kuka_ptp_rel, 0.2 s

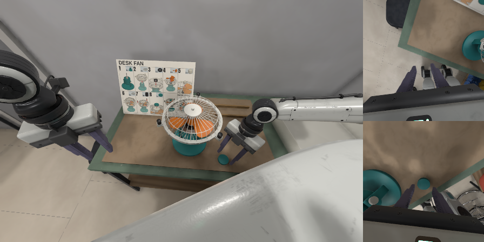R joints 76 85 -105 130 83 -62 117, 272 -293 59, -7 24 -97, -96 -27 0, 59. L joints 111 42 -106 118 103 -81 -103, 387 156 221, 0 0 -100, 7 -100 0, 49. Torso joints 376. Base. Head -21 51. Camera 141 -27 579, 58 -22 -78, -36 -93 0

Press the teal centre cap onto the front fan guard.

R: PTP_REL {A1 -0.25, A2 -0.15, A3 -0.14, A4 -0.14, A5 -0.25, A6 0.30, A7 0.04}
